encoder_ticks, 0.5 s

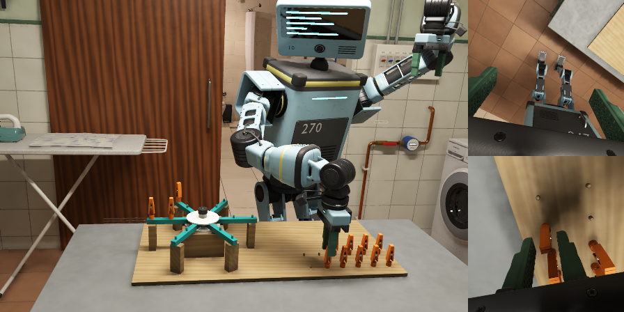R joints 80 40 -65 66 -110 92 133, 575 -356 929, 0 0 -100, -93 36 0, 27. L joints 143 28 -85 82 124 -116 63, 404 154 1373, 0 0 -100, 0 -100 0, 110. Torso joints 494. Base. Camera 1293 -1052 1445, -84 47 -27, 47 88 4
2958,2500,1312,2796,796,3091,3563,27,3671,2370,1076,2983,3459,732,2769,110,494,0,0,2048

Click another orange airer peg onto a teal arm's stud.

2954,2498,1311,2792,795,3085,3561,0,3671,2370,1076,2982,3459,732,2769,110,494,0,0,2048
